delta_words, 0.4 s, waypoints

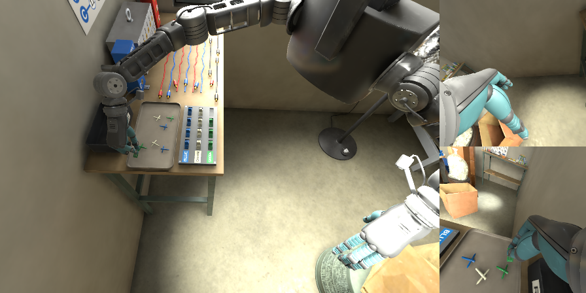R -253 651 351, 24 97 -2, -19 2 -98, 0, tips 15 40 124, 16 53 126, 7 44 66, -10 42 58. L 340 512 65, 0 100 0, 79 0 62, 96, tips 15 12 123, 21 -106 124, 4 -106 125, -13 -107 122. Camera 700, 5 87 50, 100 -5 0

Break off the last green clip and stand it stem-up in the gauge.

R right 65 up 16 away 53 tipnear 1 tipright 3t501507498i501493498r500500501 L away 1
